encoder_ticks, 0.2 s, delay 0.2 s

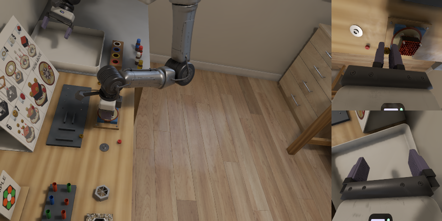R joints -62 -5 12 136 39 -33 124, 145 -257 927, 72 12 -68, 33 -92 19, 94. L joints 1 18 -21 112 18 -105 146, 367 206 890, 1 0 -100, -87 -49 -1, 15. Torso joints 587. Base. Camera 930 567 1657, -68 -18 -71, -47 85 23
1339,1989,2185,3597,2487,1673,3453,94,2055,2255,1811,3324,2248,855,3707,15,587,0,0,2048

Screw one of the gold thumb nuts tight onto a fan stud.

1340,1989,2185,3596,2487,1674,3453,94,1934,2221,1821,3445,2176,826,3841,10,587,0,0,2048
